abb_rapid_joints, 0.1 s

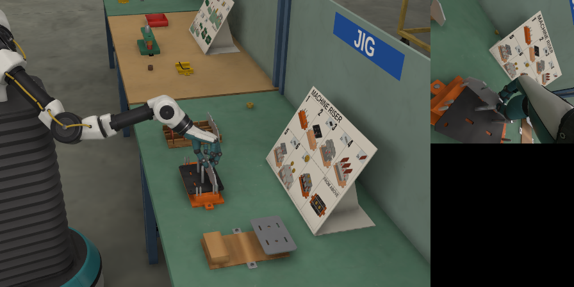R joints 33 39 71 20 -63 -6, 558 -600 79, 2 -32 -95, 98 -18 8, 0, tips 15 40 124, 24 54 126, 7 55 126, -10 43 56, -22 42 51. Torso joints 354. Base. Camera -19 -1881 960, 37 79 -50, 91 -42 1
MoveAbsJ [32.7,39.3,71.0,19.7,-62.8,-6.0], vmax, fine, tool0;
g_MoveTo 0.0;
Set_thumb [15.1,39.9,123.8];
Set_index [23.6,53.8,126.0];
Set_middle [6.6,54.8,125.5];
Set_ring [-10.0,43.1,55.7];
Set_little [-22.0,41.6,50.7];
Set_torso [354.1];
Set_base [0.0,0.0,0.0];

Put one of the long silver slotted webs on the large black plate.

MoveAbsJ [32.7,39.4,71.2,19.8,-62.9,-6.0], vmax, fine, tool0;
Set_thumb [16.5,50.1,120.2];
Set_index [22.3,48.3,123.6];
Set_middle [6.2,51.0,123.8];
Set_ring [-10.1,43.3,55.6];
Set_little [-21.7,41.5,50.6];
Set_base [0.1,-0.1,0.0];
